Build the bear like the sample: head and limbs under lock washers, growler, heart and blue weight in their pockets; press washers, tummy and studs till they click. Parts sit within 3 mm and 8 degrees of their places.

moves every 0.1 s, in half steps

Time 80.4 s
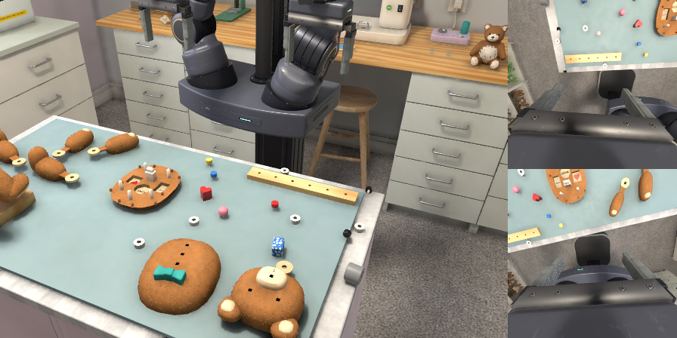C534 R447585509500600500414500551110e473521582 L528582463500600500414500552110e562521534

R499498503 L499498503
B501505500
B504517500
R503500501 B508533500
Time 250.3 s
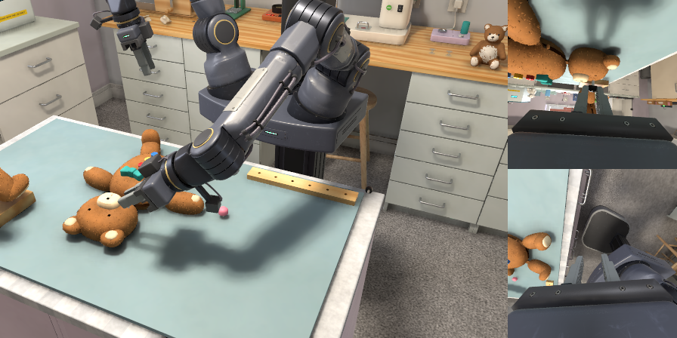C534 R427613536526597500502499600033e446521597 L433629416419554524472500404014e526561460

L434510508508528529500
L466514506505514517500
L487508505504506509500
hold
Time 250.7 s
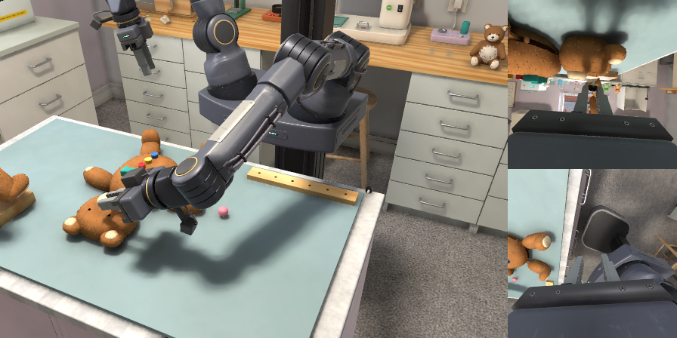C534 R427613536526597500502499600033e446521597 L426631417417544534462500407014e520576455

hold
hold
L502510499
L502518499
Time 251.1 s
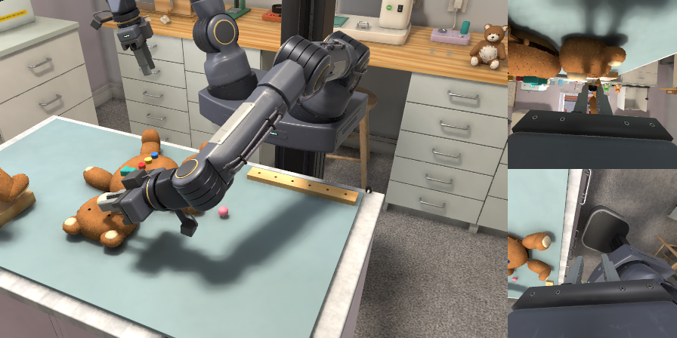C534 R427613536526597500502499600033e446521597 L426633417417544534462500407014e520577455

L501520502
L501514502
L503516501
L503518501
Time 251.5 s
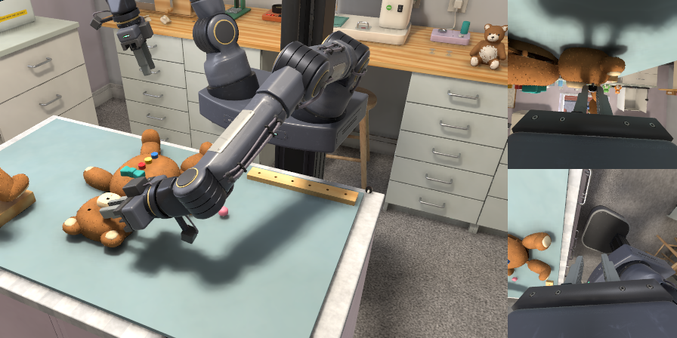C534 R427613536526597500502499600033e446521597 L426637417417544534462500407014e520580454

L503522501
L503524501
hold
R500500500
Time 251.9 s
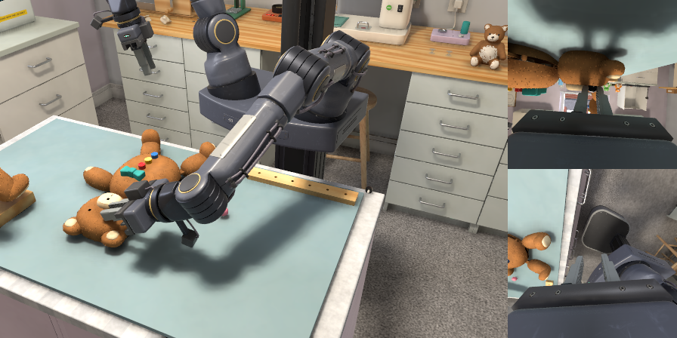C534 R427613536526597500502499600033e446521597 L426637417416542534462499408014e520582453

L501512502
L501502502
L501500502
hold
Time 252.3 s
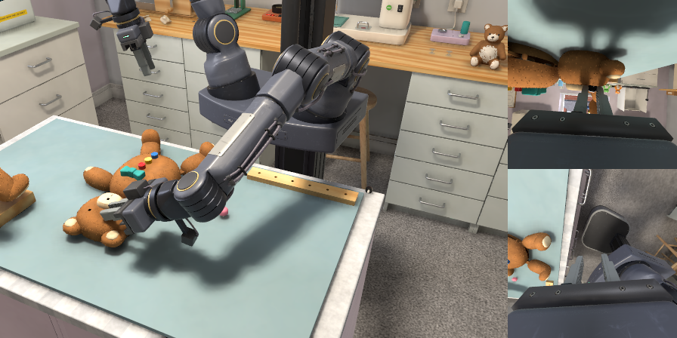C534 R427613536526597500502499600033e446521597 L426637417417543534462500408014e520581454

hold
L501498502499500498500
hold
hold
L503500501500500500510
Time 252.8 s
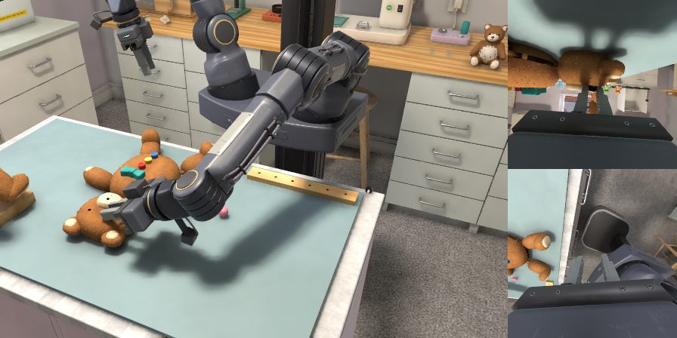C534 R427613536526597500502499600033e446521597 L426637417417544534462500408014e520581454

L503500501500500500505
hold
hold
hold
hold
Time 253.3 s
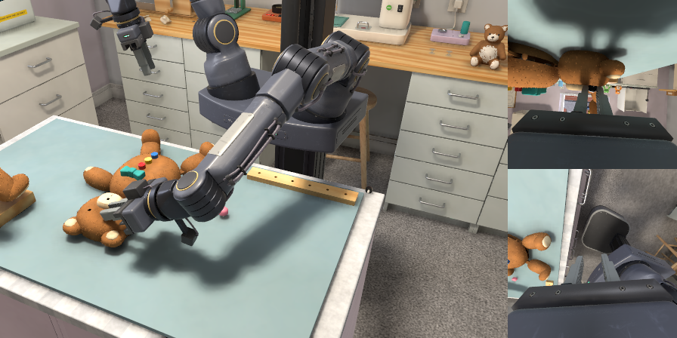C534 R427613536526597500502499600033e446521597 L426637417417544534462500408014e520581454

hold
hold
L502494504
L506472504
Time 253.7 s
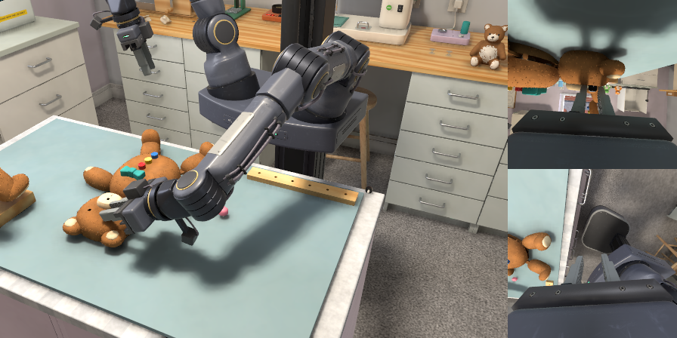C534 R427613536526597500502499600033e446521597 L426637417417544534462500408019e520581454

L516450506499504498500
L549452518498516494500e515456509
L582472530495526493500
L609492537494534492500
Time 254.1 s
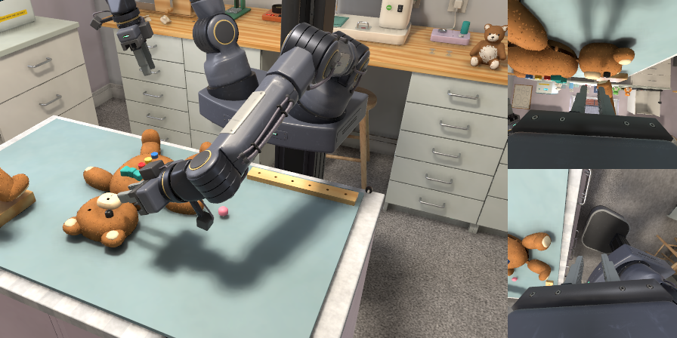C534 R427613536526597500502499600033e446521597 L439629421424548543450500413019e524571455

L624504541493540490500
L629510543493542488500
L629514543491542489500
L633514542490542491500
